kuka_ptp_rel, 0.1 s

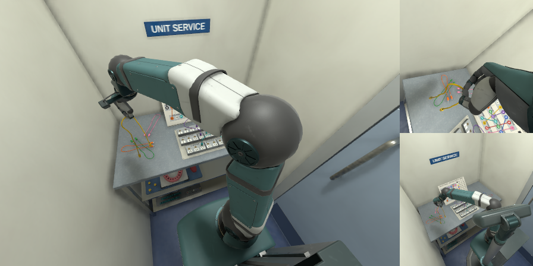R joints -31 4 94 45 0, 504 288 388, 0 0 -100, 86 52 0, 0, tips 18 38 107, 19 52 108, 7 45 63. Torso joints 639. Base. Head -19 47. Camera 15 147 740, 65 -22 -73, -32 -95 0

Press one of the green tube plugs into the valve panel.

; hold
